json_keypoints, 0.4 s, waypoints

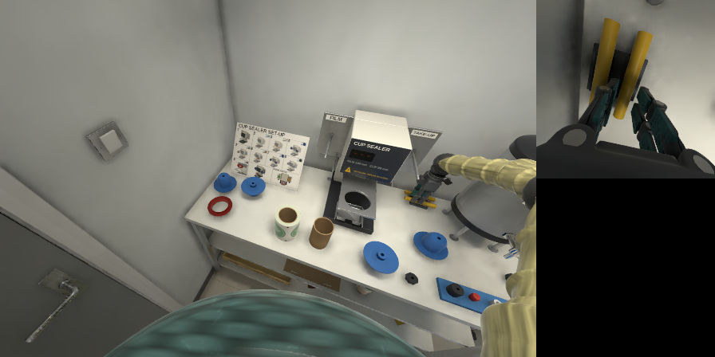R 829 -716 49, 0 0 -100, -93 36 0, 32. Base. Camera 131 5 847, 70 5 -72, 7 -100 0
{"arm": {"points": [830.0, -715.7, 169.3, 853.9, -725.0, 49.2, 805.0, -706.3, 49.4]}, "base": [0.0, 0.0, 0.000]}

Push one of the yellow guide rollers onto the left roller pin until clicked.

{"arm": {"points": [829.6, -715.0, 150.0, 853.7, -724.4, 29.9, 804.8, -705.8, 30.1]}, "base": [0.1, 0.0, 0.000]}
